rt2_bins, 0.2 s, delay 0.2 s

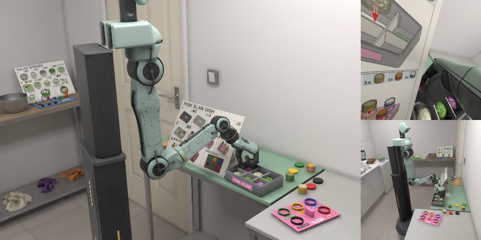R 544 -17 54, 6 6 -100, 90 -43 3, 10, tips 20 36 149, 20 78 150, 8 52 90, -13 48 80. Base. Camera -447 -1449 891, 39 86 -33, 90 -43 -4

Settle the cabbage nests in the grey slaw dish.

0 129 122 138 126 129 128 234 128 128 128 128 128 128 128 128 128 128 128 128 128 128 128
